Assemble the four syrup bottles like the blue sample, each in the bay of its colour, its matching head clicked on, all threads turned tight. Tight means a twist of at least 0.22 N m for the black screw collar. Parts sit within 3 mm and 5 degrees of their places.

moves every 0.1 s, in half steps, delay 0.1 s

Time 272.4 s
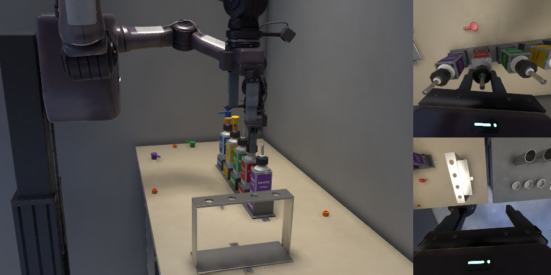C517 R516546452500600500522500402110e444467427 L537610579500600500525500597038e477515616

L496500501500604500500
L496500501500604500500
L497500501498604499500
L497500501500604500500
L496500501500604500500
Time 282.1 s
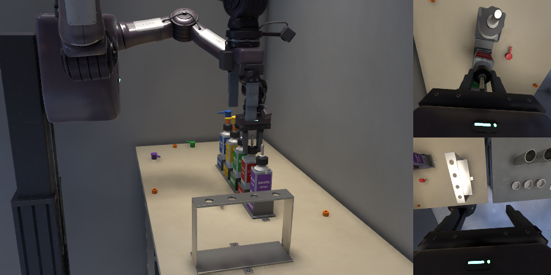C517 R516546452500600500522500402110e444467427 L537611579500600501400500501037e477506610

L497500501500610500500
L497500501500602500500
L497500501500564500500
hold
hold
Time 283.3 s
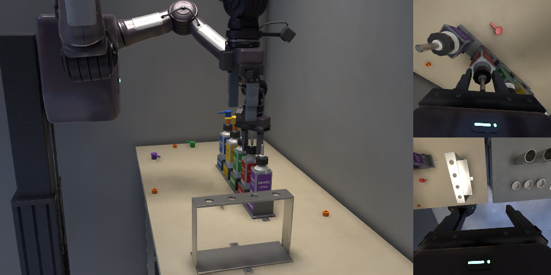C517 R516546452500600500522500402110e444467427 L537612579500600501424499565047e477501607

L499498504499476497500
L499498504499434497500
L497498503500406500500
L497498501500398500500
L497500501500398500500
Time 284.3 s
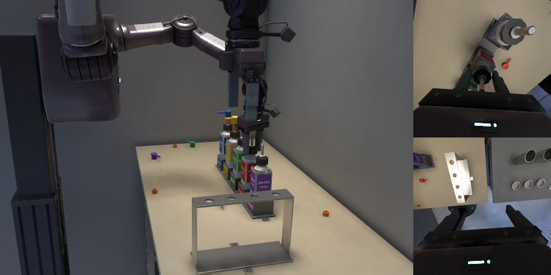C517 R516546452500600500522500402110e444467427 L537611580499600500446500416047e477514614

L496498501500398500500
L497498501500398500500e502516501
L497498501500396500500
L497498501500396500500e502504494
L495500503500396500500
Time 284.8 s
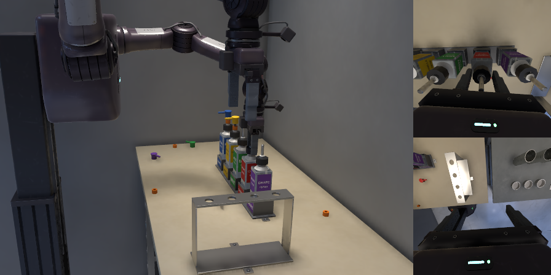C517 R516546452500600500522500402110e444467427 L537611579499600500540500408047e477518615

L498498499501398498500e502498494
L496500501500396500500e502494492
L497498501500396500500
L496498501500398500500e501504496
L497498503500396500500e502496494
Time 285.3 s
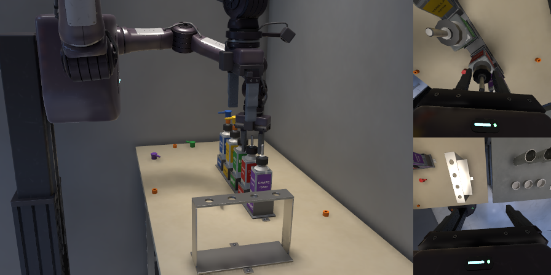C517 R516546452500600500522500402110e444467427 L537611579500600500598500482047e477518616

L497498501500396500500e502500492
L497498501500396500500e503502497
L497498501500396500500e502502492
L497500503500396500500e502498492
L496500501500398500500
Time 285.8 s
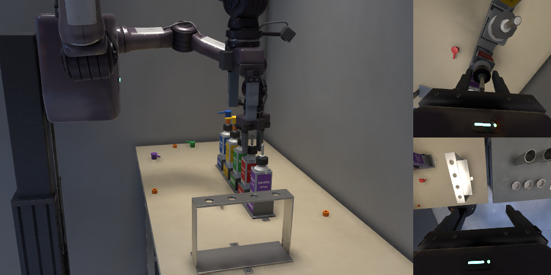C517 R516546452500600500522500402110e444467427 L537611579500600500569500573047e477517616

L496496501500398500500e502502494
L497498503500396500500e503498497
L497498501500396500500e504502495
L497500501500420500500
L496500501500462500500
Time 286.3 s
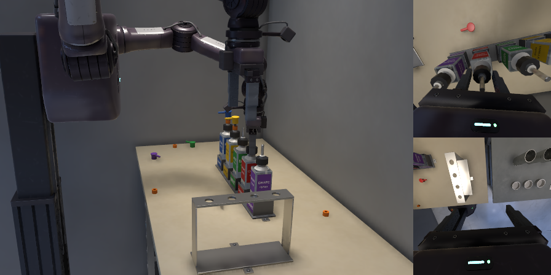C517 R516546452500600500522500402110e444467427 L537611579500600500494500600047e477518616

hold
hold
L497498501
L497498501498500499481
hold
hold
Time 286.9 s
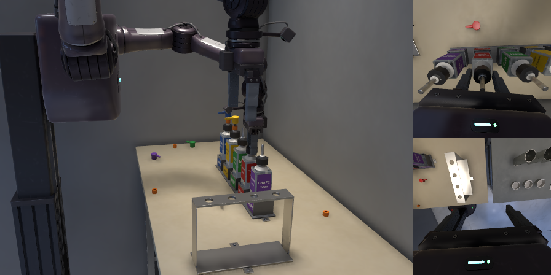C517 R516546452500600500522500402110e444467427 L537611579500600500490500599047e477518616

L497498501
hold
hold
hold
hold
L497498501500524500500
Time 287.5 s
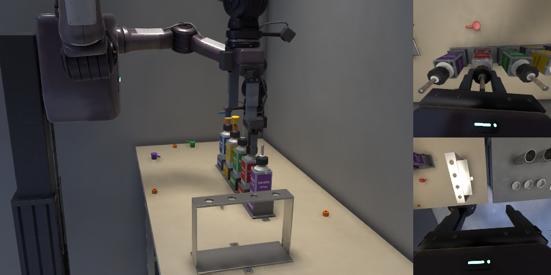C517 R516546452500600500522500402110e444467427 L537611579500600499490501599038e477518616

L497498501501568498500e503480490
L496498501501596498500
L497498501501604498500
L497500501500606500500
L497500501500608500500e505474478
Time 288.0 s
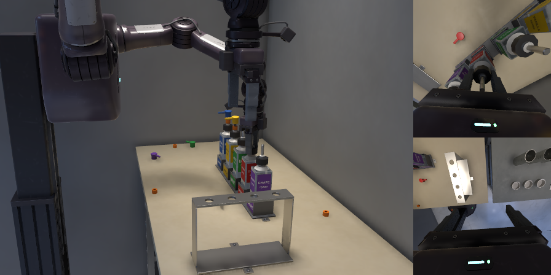C517 R516546452500600500522500402110e444467427 L537611579500600499574501567038e477513614

L497500501501608498500
L496500501501606498500
L497500501500606500500e502490488
L497500501500606500500e502502494
L497500501500606500500e503510497
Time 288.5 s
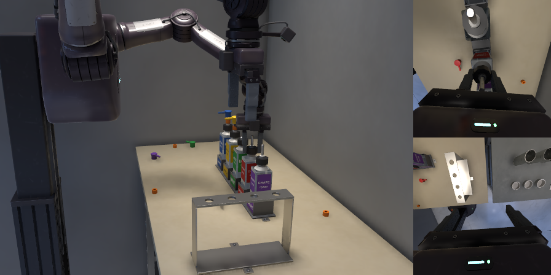C517 R516546452500600500522500402110e444467427 L537611579499600500598501482038e477508611

L497500501498606499500e504508495
L497500501498606499500e502500494
L496500501499606497500e501500496
L496500501498606499500e503508497
L497500501498606499500e503508497
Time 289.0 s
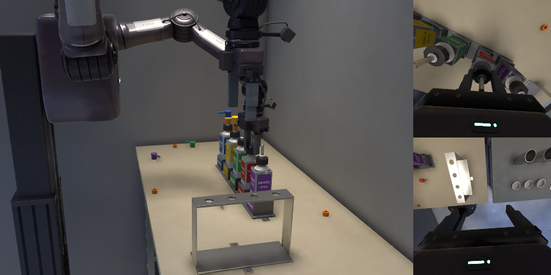C517 R516546452500600500522500402110e444467427 L537612579499600500538501407038e477508611

L497500501498606499500e501502496
L497500501498606499500e501502496
L497500501498608499500e503510497
L497500501498608499500e503508497
L497500501498598499500e501500496
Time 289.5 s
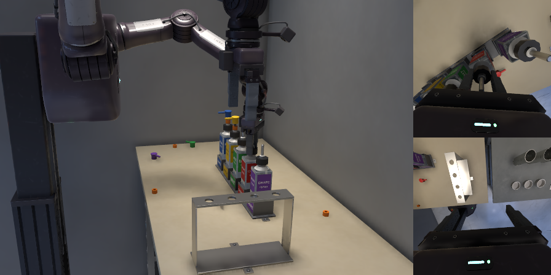C517 R516546452500600500522500402110e444467427 L537612580500600501434501425038e477508611

L496500501500584500500e501502498
L496500501500566500500
L497500501497548501500e501502496
L497500501500532500500
L497500501500516500500
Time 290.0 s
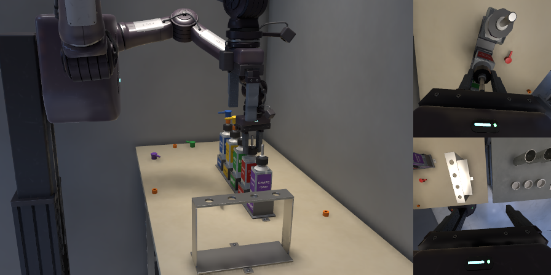C517 R516546452500600500522500402110e444467427 L537612579500600501408500462038e477508611

hold
hold
L496500501500530500500e504508495
L497500501500552500500
L497500503500538500500
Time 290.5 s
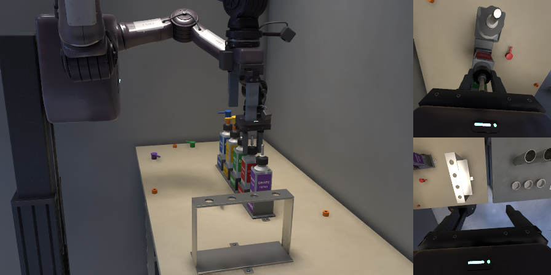C517 R516546452500600500522500402110e444467427 L537612579500600500402500481037e477507611

hold
hold
hold
L497500503500506500516
hold
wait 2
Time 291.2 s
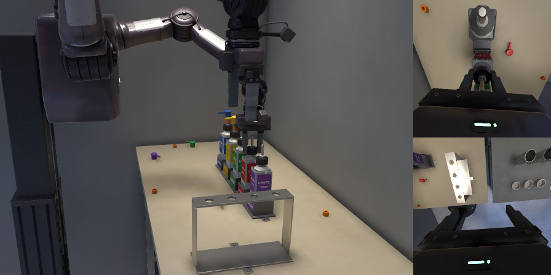C517 R516546452500600500522500402110e444467427 L537612579500600500401500486038e477507611

hold
hold
hold
hold
L496490499
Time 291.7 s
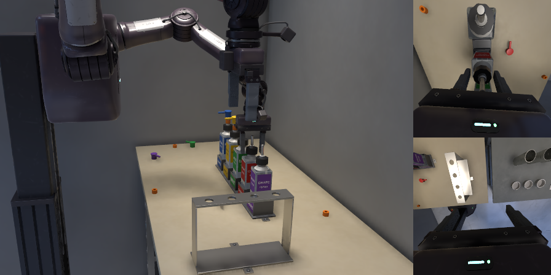C517 R516546452500600500522500402110e444467427 L537612579500600501401500488053e477507611

L496474501
L495448503500498500500
L492420504498494499500
L475412511498486499500
L454420525498476499500
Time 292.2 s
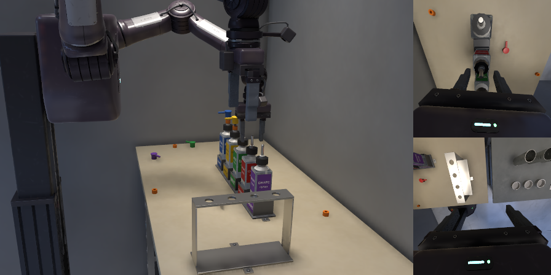C517 R516546452500600500522500402110e444467427 L535596580500600500401500483053e473498615

L438442543496470499500
L427470558496466499500
L424494568496464499500
L429508570496462499500
L432516573496462499500
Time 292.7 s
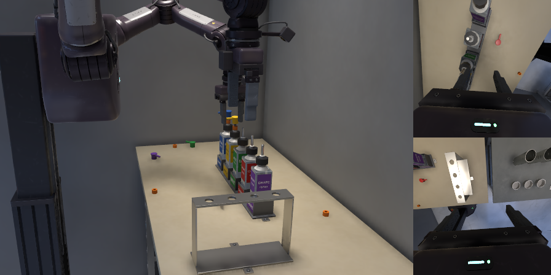C517 R516546452500600500522500402110e444467427 L517589596503600497412501452053e457495638

L434522573496464499500
L436524574496464499500
L439526577497464497500
L441530578497464497500
L443532578497464497500
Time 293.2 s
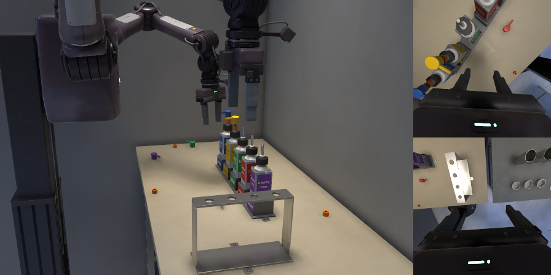C517 R516546452500600500522500402110e444467427 L500597617507600495434500425053e435503655

L445532579497464497500
L447532580499462497500
L449534580499462497500
L452534579499464496500e420550514
L453534581499464496500
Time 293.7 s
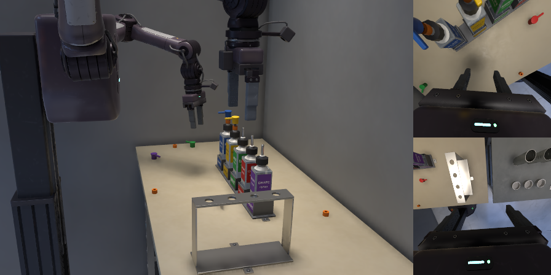C517 R516546452500600500522500402110e444467427 L486607641512599496468500405053e411515663

L452536583499464496500
L456536585499464496500
L457536583501464496500
L459536583501464496500
L460536584501462496500
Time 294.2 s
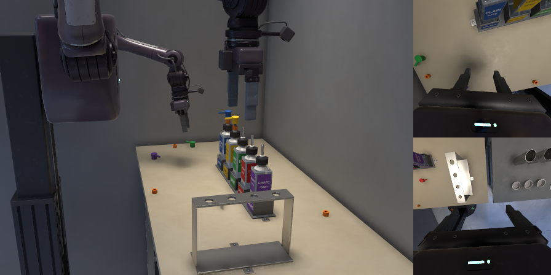C517 R516546452500600500522500402110e444467427 L474618665517599500502500400053e394523662

L462536585501462496500
L464534585502464494500
L464536587502464494500
L466536588501464496500
L469536589501464496500
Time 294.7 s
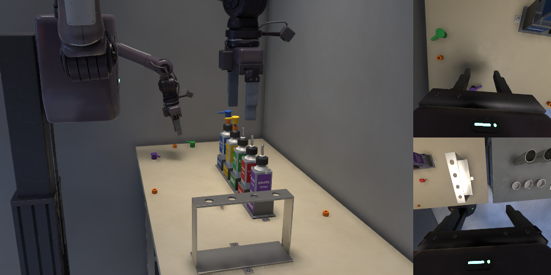C517 R516546452500600500522500402110e444467427 L465628690519598507537500407053e390524661

L472538588504464495500
L474538588504464495500
L477538591503462497500
Re504500499 L485536587503468497500e559510506
L491536581503476497500
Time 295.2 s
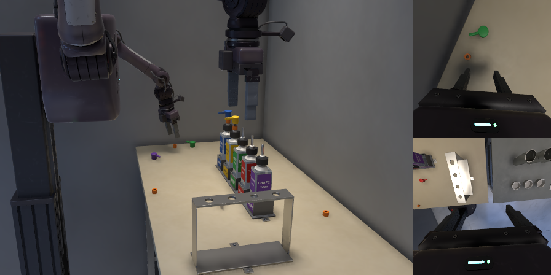C517 R516546452500600500522500402110e444467427 L460638713519597515563500422053e401525663

L492534565503484499500
L502522540503492499500
L501512517
L499504504
L498498499
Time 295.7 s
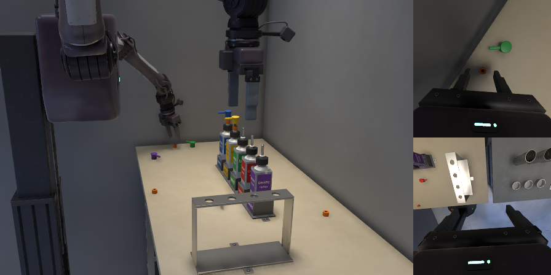C517 R516546452500600500522500402110e444467427 L459644723518597517569500427053e411529662

hold
hold
hold
hold
L500496494
hold
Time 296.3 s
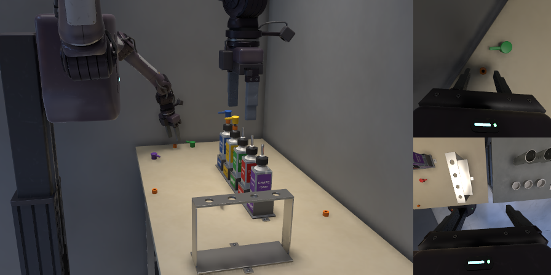C517 R516546452500600500522500402110e444467427 L460644723518597517569500427053e411529662

hold
hold
hold
L501506496500500500483
L501514496
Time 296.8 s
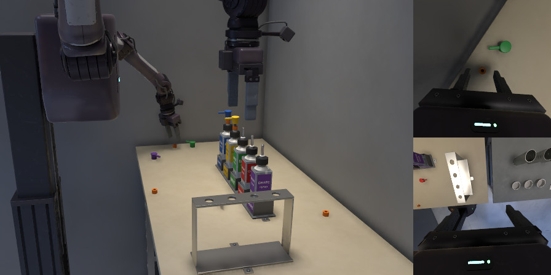C517 R516546452500600500522500402110e444467427 L460645722518597517569500427053e411530662

L499520496
L499524496
L499524497
L499524497
L499520497
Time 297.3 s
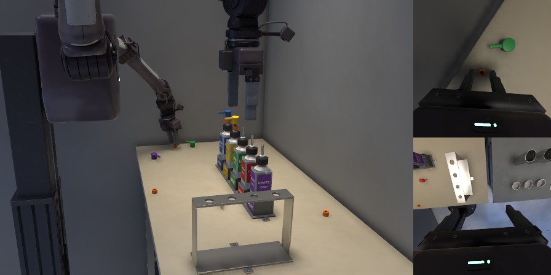C517 R516546452500600500522500402110e444467427 L460652722518597517569500427036e415534661

L499514497
L499506497
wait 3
L499498497500500500476
hold
hold
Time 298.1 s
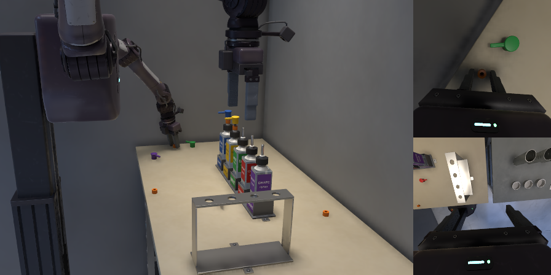C517 R516546452500600500522500402110e444467427 L460654722518597517569500427036e417536661

hold
hold
hold
L498488499
L498472499
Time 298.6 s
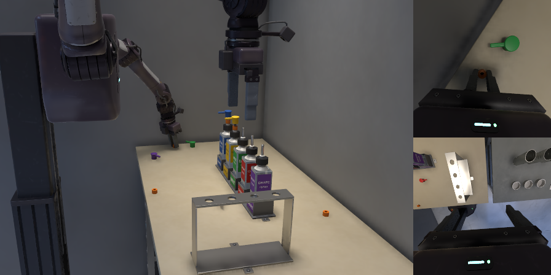C517 R516546452500600500522500402110e444467427 L460654722518597517569500427019e416535661

L497448497502500501490
L496420492500500500500
L497402484
L495398475
L497400463
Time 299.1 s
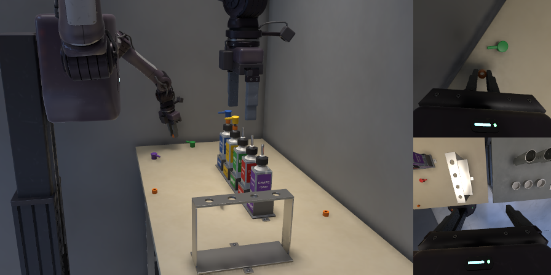C517 R516546452500600500522500402110e444467427 L460633720519597518569500427019e401524663

L500406448
L506416435
L512426424
L517436415
L523444409
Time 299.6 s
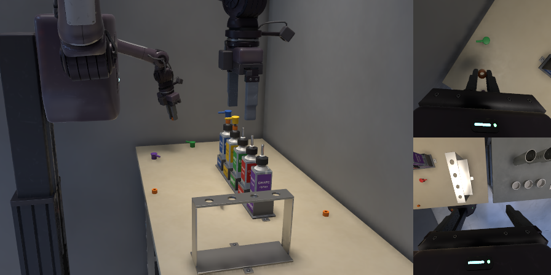C517 R516546452500600500522500402110e444467427 L461612704519597518568500427019e384523659

L530452407e493504496
L534458406e506506502
L537464405
L541468406
L543472407
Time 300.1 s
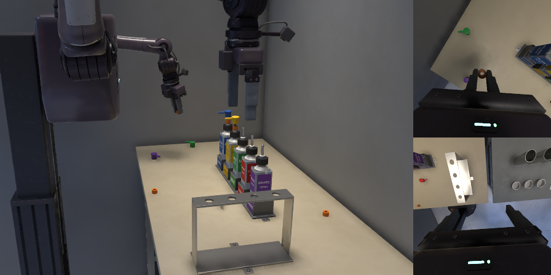C517 R516546452500600500522500402110e444467427 L471600676518597518569500427017e386523660

L545472407
L548474408
L550478409
L552480410
L556480411e594478503
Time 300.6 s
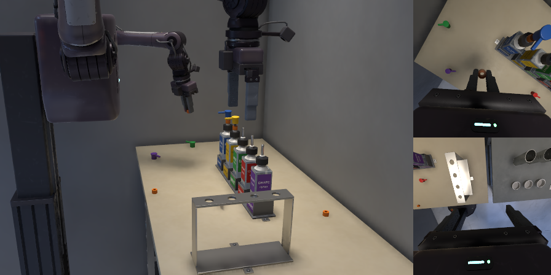C517 R516546452500600500522500402110e444467427 L485593651518597517569500427017e404520663

L558482411e602468495
L562482413e605454486
L562482417e605446475
L564482420e605438462
L566486420e602436451
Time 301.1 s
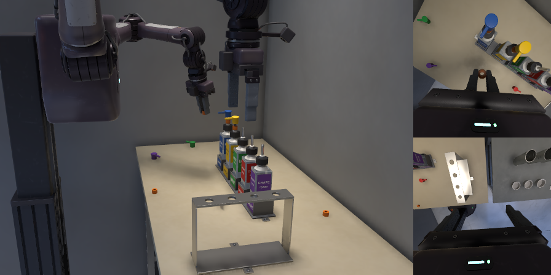C517 R516546452500600500522500402110e444467427 L500589630518597517569500427017e432507657

L571488424e599444439
L574490427e592458435
L577494430e586466429
L576504440e580482429
L574512454
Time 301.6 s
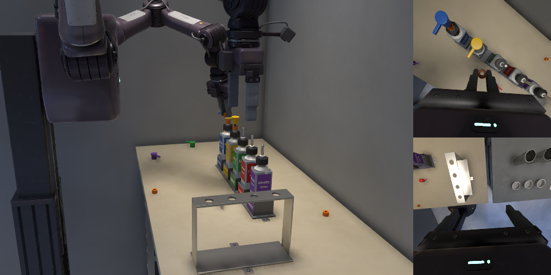C517 R516546452500600500522500402110e444467427 L523588608518597518569500427017e456496639

L556520470
L530522486
L509516499
hold
hold
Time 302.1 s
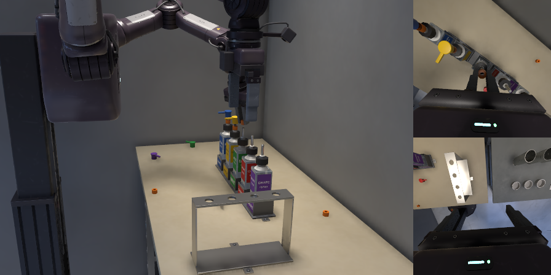C517 R516546452500600500522500402110e444467427 L532592603518597517569500427017e463498633

L497498501
hold
hold
hold
L496500505
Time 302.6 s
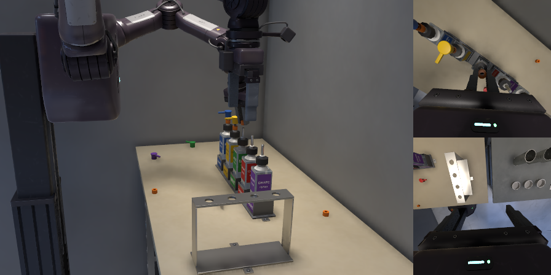C517 R516546452500600500522500402110e444467427 L532592603518597517569500427017e463499633

hold
hold
hold
hold
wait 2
L496510501
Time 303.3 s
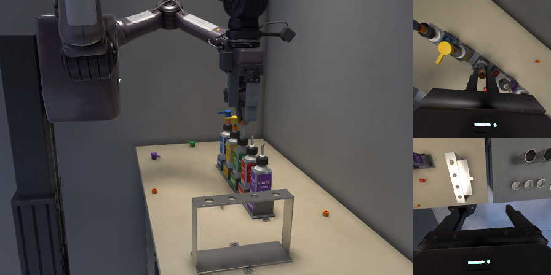C517 R516546452500600500522500402110e444467427 L532593604518597517569500427017e463499633

L496524501
L497532501
L497532501
L497530501
L496526501
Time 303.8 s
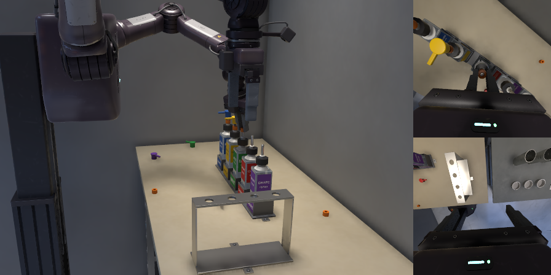C517 R516546452500600500522500402110e444467427 L532601604518597517569500427017e465503632

L496520501
L497516501
L497508501
hold
hold
hold
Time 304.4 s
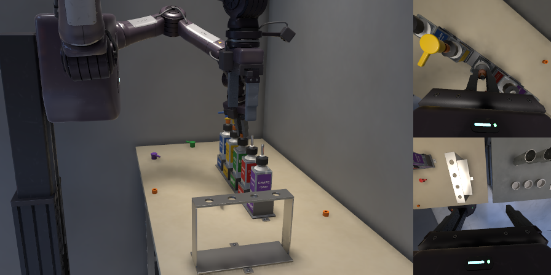C517 R516546452500600500522500402110e444467427 L532604604518597517569500427017e466505632

L497500501500500500518
hold
hold
hold
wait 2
L497490501
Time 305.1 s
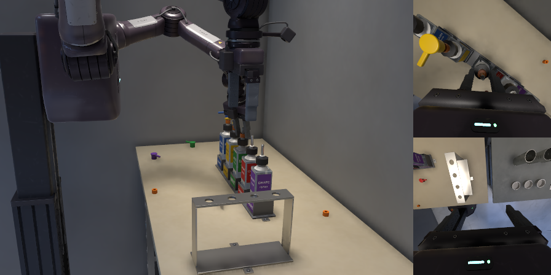C517 R516546452500600500522500402110e444467427 L532604604518597517569500427035e466505632

L497474501
L496452501
L488430498497500501500e487464500
L470434497497500503500
L446456493497500503500
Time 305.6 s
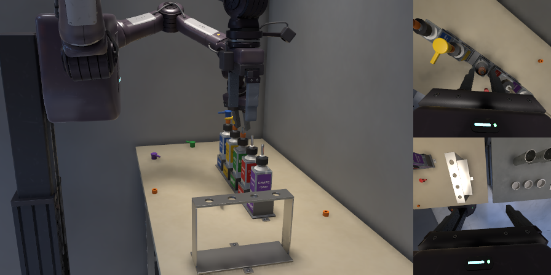C517 R516546452500600500522500402110e444467427 L530592603518597516568500427035e462498634

L421488489496500505500
L408516487496500505500
L401536487494500506500
L402544485494500506500e474516529
L402546483494500506500
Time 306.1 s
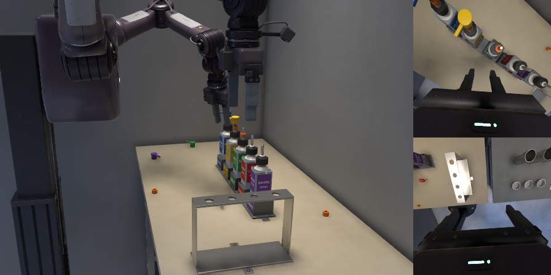C517 R516546452500600500522500402110e444467427 L505596600513598512568500427035e453499644

L404548484494500506500
L406550485496500507500
L406554485496500507500
L408556485494500504500e487530515
L410558486494500504500e487530515
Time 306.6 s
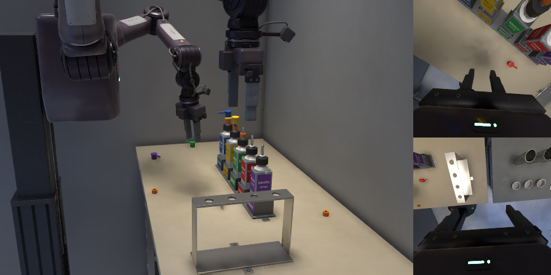C517 R516546452500600500522500402110e444467427 L479610595507599507568500427035e447507650

L412558486494500506500e484548518
L414562485494500506500e479568520
L420568487494500504500e475574519
L426576489494500504500e468580515
L440580491494500504500e472570508
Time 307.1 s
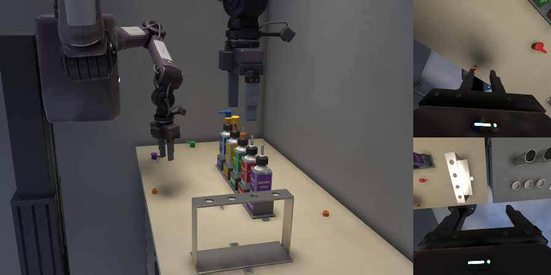C517 R516546452500600500522500402110e444467427 L459626592503600503568500427035e441525655

L458580495496500505500e486558498
L476566496e492544498
L490546497497500501500e490534499
L498524499e489520501
L497508501e494508500
